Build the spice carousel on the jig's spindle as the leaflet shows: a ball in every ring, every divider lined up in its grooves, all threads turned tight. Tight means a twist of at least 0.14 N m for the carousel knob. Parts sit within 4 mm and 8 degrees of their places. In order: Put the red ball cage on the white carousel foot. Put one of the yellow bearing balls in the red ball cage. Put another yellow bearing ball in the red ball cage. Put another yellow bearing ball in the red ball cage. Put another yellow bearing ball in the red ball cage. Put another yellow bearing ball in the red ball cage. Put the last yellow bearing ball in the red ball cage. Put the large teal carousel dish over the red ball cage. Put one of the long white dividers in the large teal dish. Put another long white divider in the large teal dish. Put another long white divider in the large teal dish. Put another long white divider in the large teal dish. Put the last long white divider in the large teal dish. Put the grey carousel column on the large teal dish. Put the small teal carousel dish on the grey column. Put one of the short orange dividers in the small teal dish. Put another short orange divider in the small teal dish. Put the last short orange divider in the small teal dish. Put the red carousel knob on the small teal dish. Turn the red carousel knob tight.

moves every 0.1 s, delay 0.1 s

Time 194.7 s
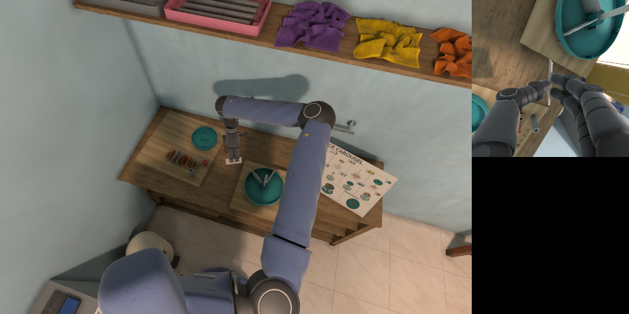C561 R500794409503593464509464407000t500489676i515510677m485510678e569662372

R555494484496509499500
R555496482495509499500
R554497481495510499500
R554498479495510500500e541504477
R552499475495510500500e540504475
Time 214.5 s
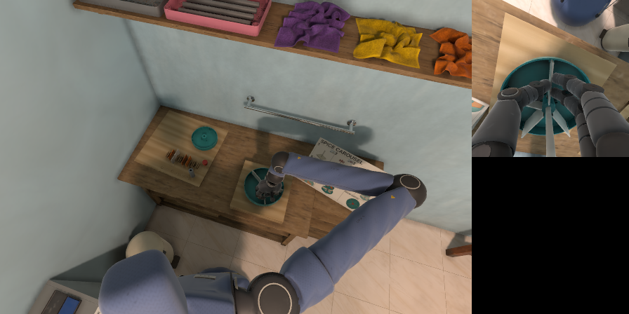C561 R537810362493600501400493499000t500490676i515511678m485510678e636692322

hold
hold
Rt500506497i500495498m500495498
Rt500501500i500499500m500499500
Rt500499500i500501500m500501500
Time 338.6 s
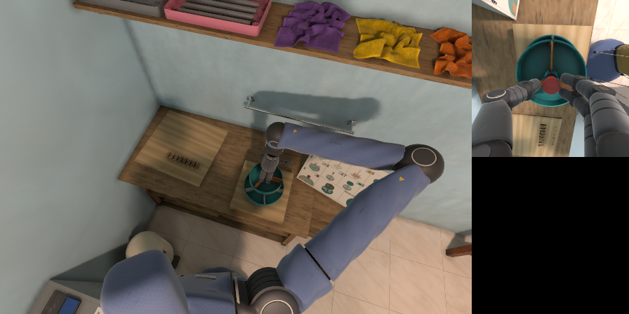C561 R536774378500600500483500401035t500470676i515528678m485528678e625655328

R499499499501453499500e499498500
R499499498501453499500
R498498498500452500500e500498499
R498498498500453500500
R498498499500453500500e500498499
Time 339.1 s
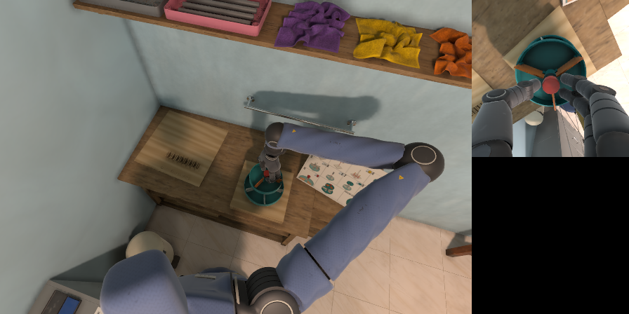C561 R536774378500600500567500425035t500470676i515528678m485528678e624653328

R499499498500453499500
R499499498501452499500e501498498
R499499498501453500500
R499498498500453500500e502499497
R499498498500453500500
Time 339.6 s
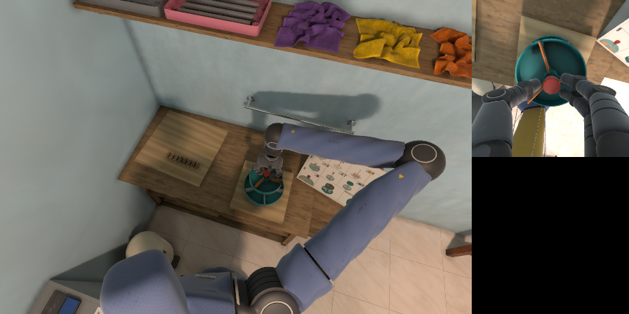C561 R536774377500600500600500506035t500470676i515528678m485528678e624651328

R499498498500453499500e502498498
R500499498500453499500
R500499498500453500500e501498497
R499499498500464500500
R499498499501484500500
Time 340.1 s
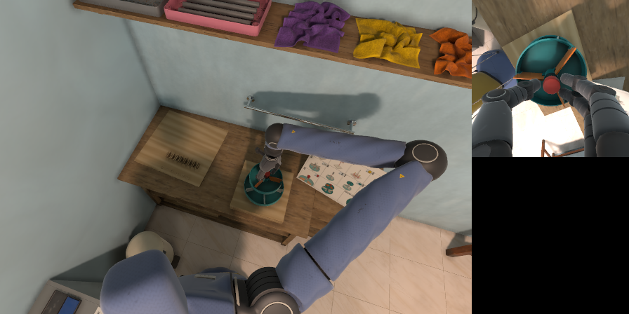C561 R536774377500600500560500580035t500470676i515528678m485528678e623649328

R499498499
hold
Ri500498499
R499499499500501500500t500505500i500494499m500496500
R499498499500503500500i500495500
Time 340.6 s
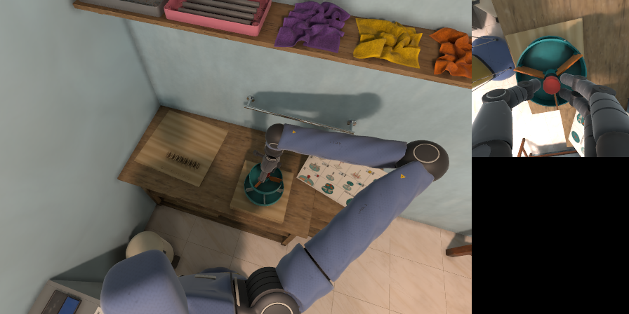C561 R536774377500600501554500584033t500471676i515526678m485528678e624649327

R499498499500509500500i500496500m500496500
R499499499500516500500t500504500i500496500m500496500
R499499499500527500500t500505500i500499500m500496500
R499498499500539500500t500499500m500496500e500503501
R498499499500546500500t500503499i500497499m500499499
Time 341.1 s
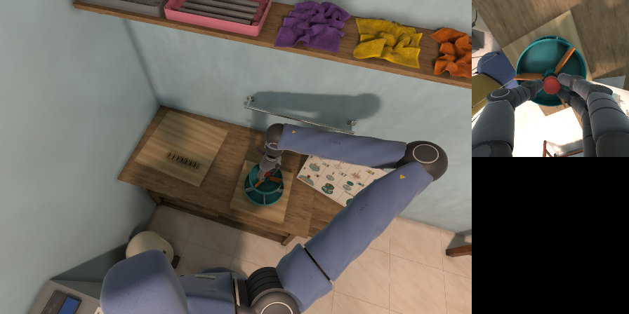C561 R536774377500600500583500555025t500475677i515523678m485523678e624650328

R498499499500547500500t500507497i500494498m500496498
R499499499500547501500t500512496i500490497m500493497e503506499
R500499499500548501500m500492498
R499498499500548500500t500511496e502505500
R499498500500548500500
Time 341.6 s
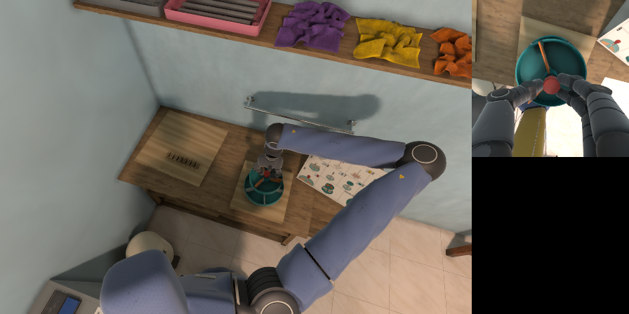C561 R536774377500600500595500469023t500476676i515522678m485522677e624652328

R499499500500547500500e502505500
R499499499500548501500
R500498499500548501500e503505498
R500498499500547501500
R499499499500548500500
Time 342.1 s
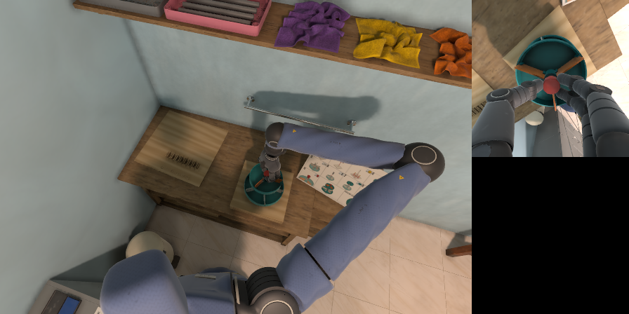C561 R536775378500600500536500407023t500477676i515522678m485522678e625654328

R500498499500548500500e503504498
R500498499500548500500
R499498498500547500500
R500499498500547501500e504506497
R500499498500547501500
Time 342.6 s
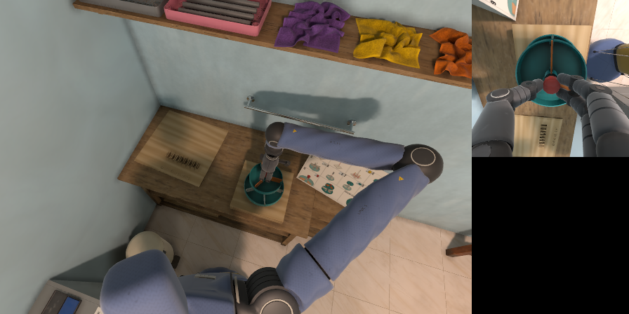C561 R536775378500600499449500414023t500477676i515522678m485522678e626656328

R500498498500548500500
R499498498500547500500e503505498
R499499498500548500500
R499498498500548501500e503504497
R499498498500547501500
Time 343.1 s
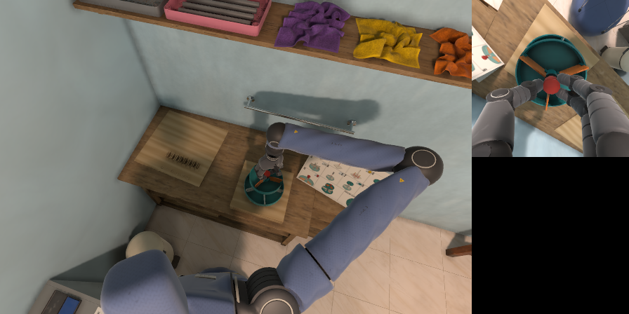C561 R537775377500600500401499486023t500477676i515522678m485522678e627658327

R499499498500547500500
R498498498500547500500e501505500
R498498498500548500500
R498499498500548501500e502504498
R498498498500547501500
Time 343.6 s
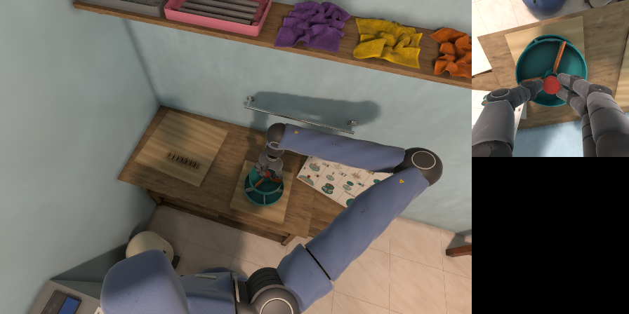C561 R537775377500600500427500569023t500477676i515522678m485522678e627659327

R498498498500548500500
R498499499500547500500e502504500
R498499499500547501500
R498498499500539501500
R499498499500520500500
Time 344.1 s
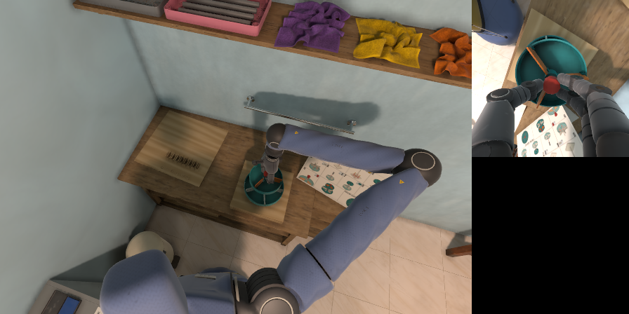C561 R536775377499600500503500600023t500477676i515522678m485522678e628661328

hold
Rt500509497i500493498m500494498
Rt500507498i500494498m500496498
R499498499500499500500t500504499i500497499m500498499
R499498499500498500500t500501500i500499500m500499500
R499498499500493500500t500499500i500501500m500501500e502498497
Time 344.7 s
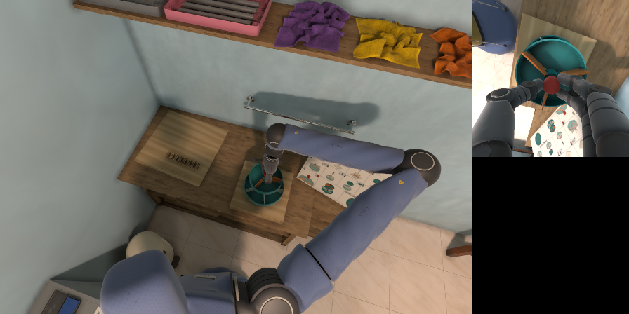C561 R536775377500600500507500600024t500476676i515522678m485522678e628662328

R499499499500485500500t500498500i500502500m500503500
R499499499500475499500t500497500i500504500m500504500
R500499499500463499500t500496500i500504500m500504500e503500498
R500499499501456500500
R500498498501454500500i500502500m500502500e502499496
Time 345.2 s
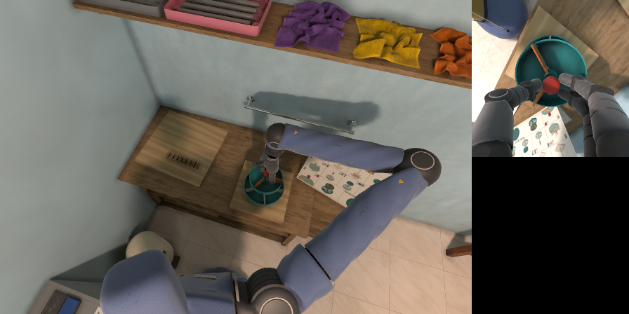C561 R536775377500600500461500592032t500472677i515526678m485527678e628660327

R500498499500454499500i500502500
R499498500500453499500
R499499500500454500500m500501500e500500499
R499499499500453500500
R499498499501453499500e500498499
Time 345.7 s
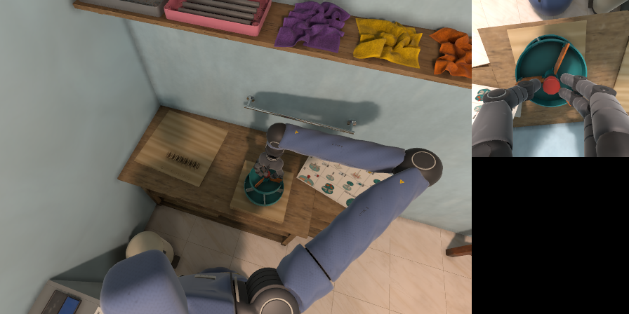C561 R537775377499600500405499530035t500471677i515529678m485528678e627659327

R499499499501454499500
R499498500500454499500e500498500
R499498500500452499500
R498498500500452500500e500498499
R499499499500451500500
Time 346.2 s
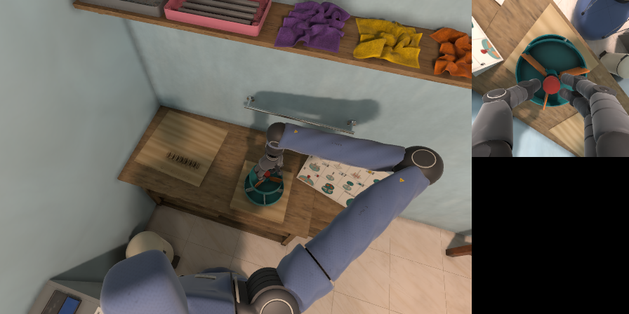C561 R537775378500600500417500444036t500471677i515529678m485529678e626657328

R499498499501451499500e499498500
R498499499501452499500
R497499499500452500500e499497500
R498499499500451500500
R498498498500451499500
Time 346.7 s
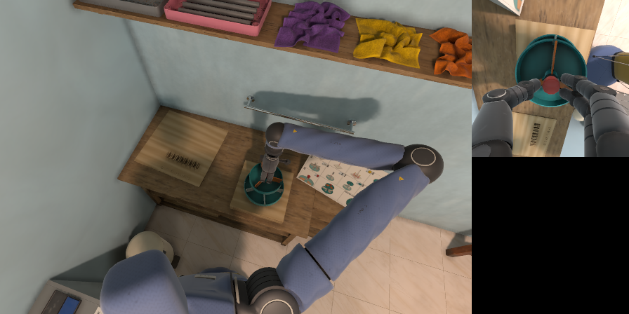C561 R536775378500600499494499400036t500471677i515529678m485529678e625655328

R499498498500452499500e501497499
R498498499500452500500
R498498498501452500500e500498498
R498499498501452500500
R499498498501451500500e501498497
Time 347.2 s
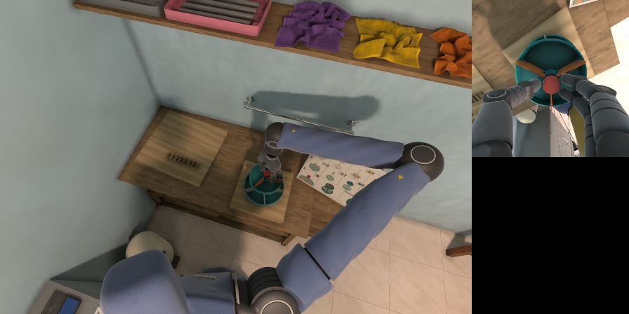C561 R536775377500600500575500434036t500471677i515529678m485529678e624653328

R499499498500451499500
R499498498500452499500
R499498498500451500500e502499497
R499498498500452500500
R500498498501453499500e501498498
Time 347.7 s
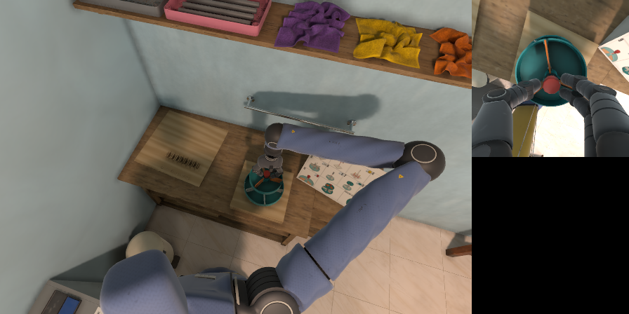C561 R536775377500600500598500520036t500471677i515529678m485529678e624651328

R500499498501458500500
R499499499500475500500
hold
hold
hold
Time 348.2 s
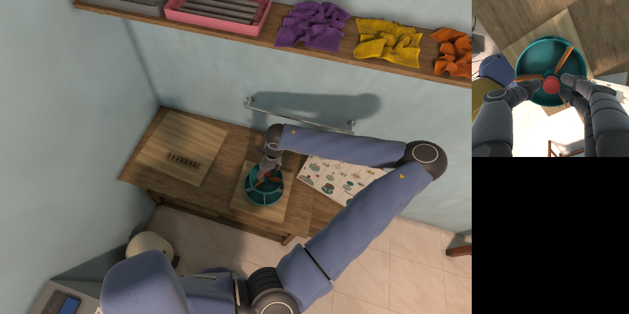C561 R536775377500600500577500564036t500471677i515529678m485529678e624650328

R499498498500502500500t500505500i500494500m500495500
R499498498500505500500
R499499499500512500500t500505500
R499499499500520500500t500505500i500494500m500495500e501502499
R499499499500532500500t500501500i500499500m500495500
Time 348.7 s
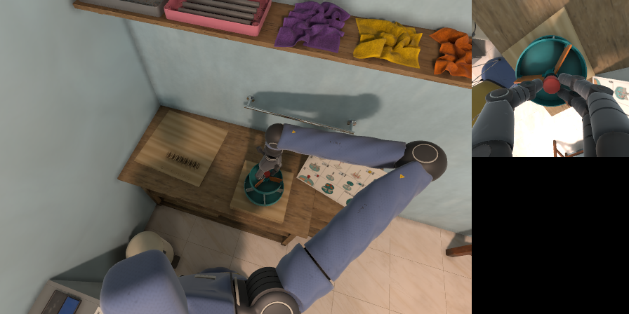C561 R536775377500600500585500553026t500475677i515524678m485524678e624650328

R499499500500542500500e502504500
R499499500500547500500t500505498i500496498m500498499
R499499499500548500500t500510496i500492497m500495498e502505500
R499499500500549500500t500515495i500488497m500491497
R499498500500548501500t500515495i500489497m500491497e504506498
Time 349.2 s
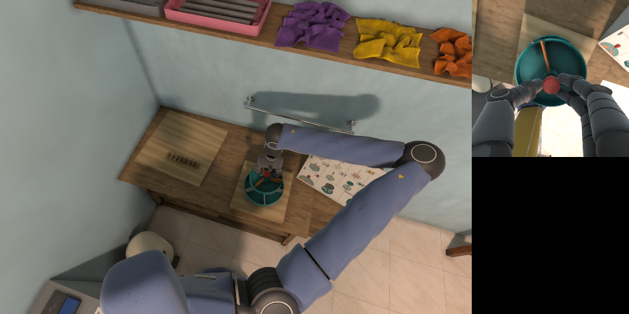C561 R536775377501600500597499475024t500476676i515522678m485522678e624652329

R499498499500548501500
R500499499500548500500i500489496e503505499
R500498499500548500500
R500498499500549500500e504506498
R500498499500548500500
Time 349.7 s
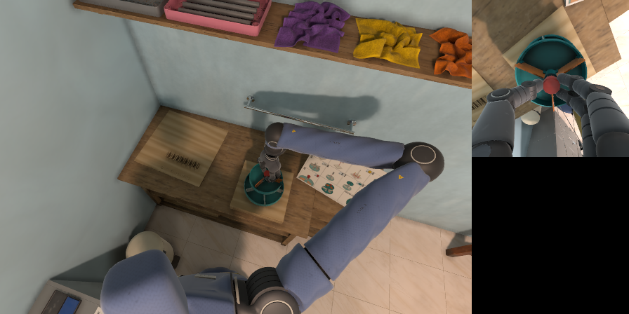C561 R536775378500600500540500408023t500477677i515522678m485521678e625654328

R500498499500547500500e503506499
R500499499500542500500
R500498498500536500500e503504498
R499498498500530500500
R499499498500525501500
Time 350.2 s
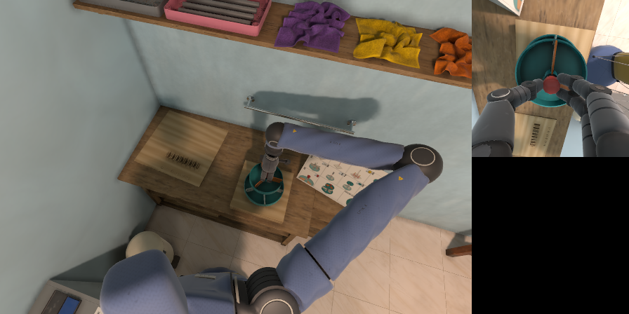C561 R536775378500600499464500407023t500477677i515522678m485522678e625656328

R500498498500522501500e502503497
R500498498500521500500
R499498499500500500500
hold
hold
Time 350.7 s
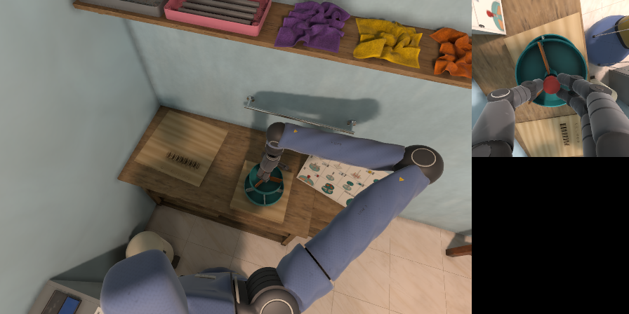C561 R537775378500600499444499417022t500477676i515522678m485521678e626657328

hold
hold
hold
R499498498500505500500t500515495m500490497
R499498498500509500500
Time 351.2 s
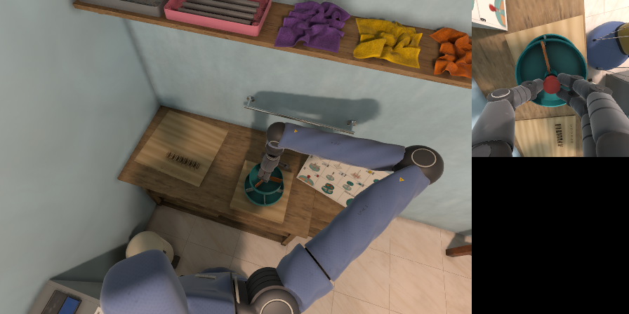C561 R537775378499600499442499418022t500477677i515522678m485522678e626657328

Rt500513495i500490497m500492497
R499498499500502500500t500514495i500489497m500490497
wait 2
Rt500511496i500491497m500492497
Rt500504499i500497499m500497499
Rt500499500i500501500m500501500
Rt500498500i500502500m500502500
Rt500497500i500503500m500503500
Rt500496500i500504500m500504500
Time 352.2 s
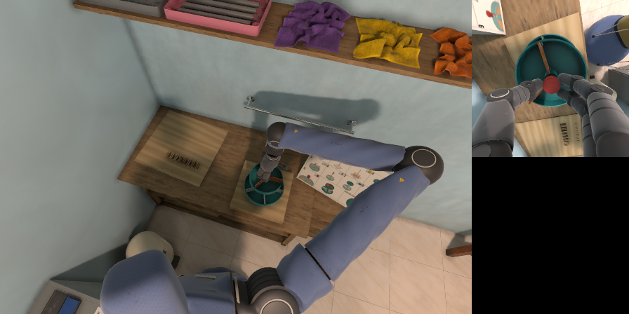C561 R537775378499600499438499422028t500474677i515524678m485524678e626657328

Rt500488500i500513500m500512500
Rt500482500i500520500m500519500
Rt500476500i500525500m500525500
Rt500474500i500526500m500526500
hold
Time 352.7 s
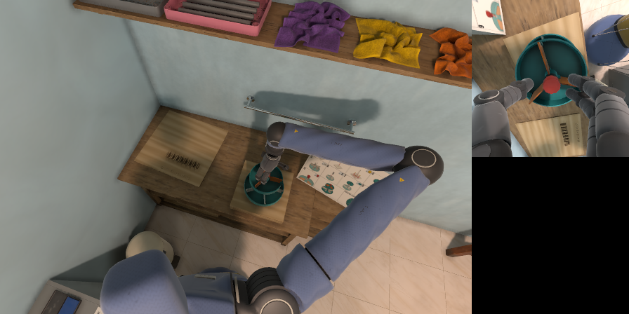C561 R537775378499600499438499422080t500448677i515550679m485550679e626657328

Rt500490499i500510499
hold
hold
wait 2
R499497498
R499490498
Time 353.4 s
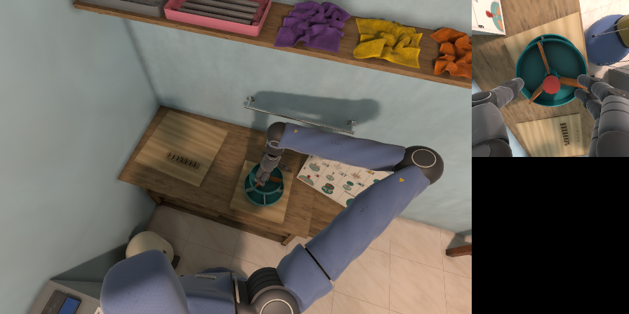C561 R537775378499600499438499422100t500438676i515560678m485560678e626657328

R499481498
R501468497e504487489
R504458495
R507454493
R509455491500500499500e509487481
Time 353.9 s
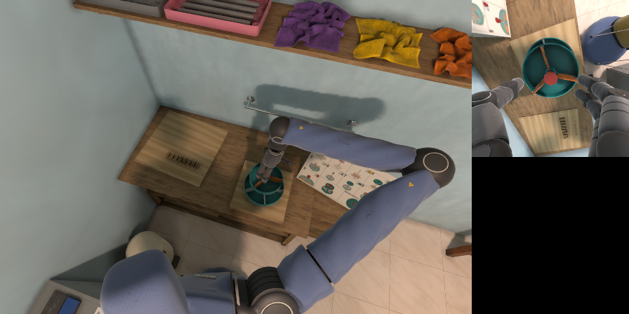C561 R538758376499600500438499422100t500438676i515560678m485560678e629651321

R509461492e505479481
R507468493e501472481
R504478495e499476485
R502485496e499485490
R500493498e500495496
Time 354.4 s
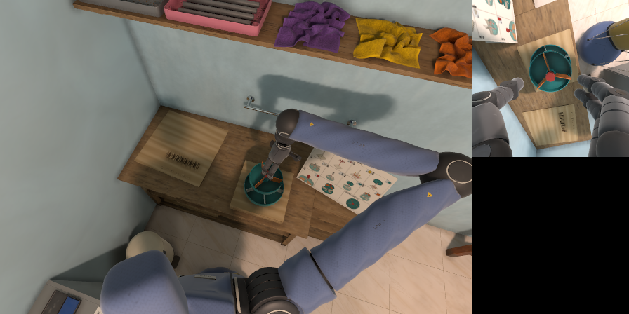C561 R542743373499600500438499422100t500438676i515560678m485560678e630639312

R500496499e502500498
hold
hold
hold
hold
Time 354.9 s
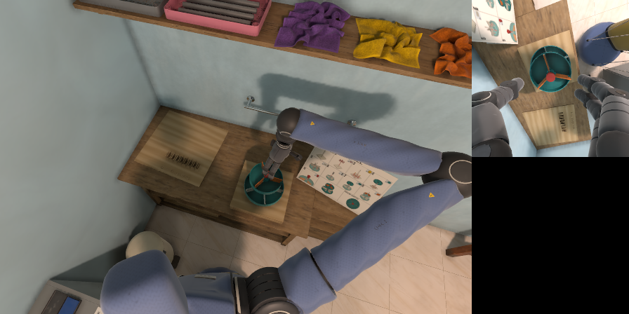C561 R543742373500600499438499422100t500438676i515560678m485560678e630638312

hold
hold
hold
hold
hold
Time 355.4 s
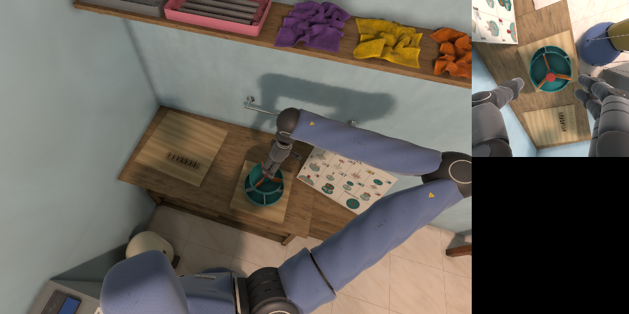C561 R543742373500600499438499422100t500438676i515560678m485560678e630638312

done
